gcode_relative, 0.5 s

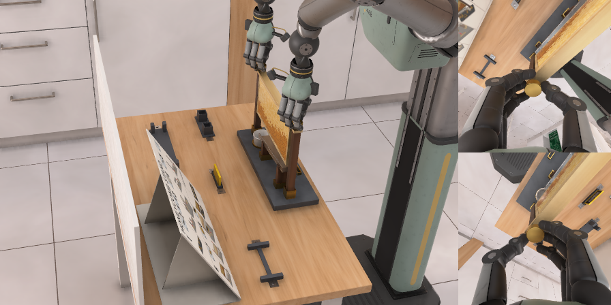R 389 -230 285, 0 0 -100, 74 67 0, 20, tips 0 -18 144, 23 15 146, 0 20 146, -23 9 143. L 388 99 285, -1 0 -100, -78 -63 0, 21, tips 0 18 145, 23 -7 143, 0 -21 146, -23 -14 145. Base. Camera 986 1497 1266, -23 -78 -59, -97 26 3

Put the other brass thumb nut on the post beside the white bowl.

T1 G91 G1 X-3.7 Y-1.3 Z0.3 A-0.1 B0.1 C-32.2 S5.3
T2 G91 G1 X-3.3 Y0.1 Z0.2 A0.1 B-0.4 C-32.3 S6.8
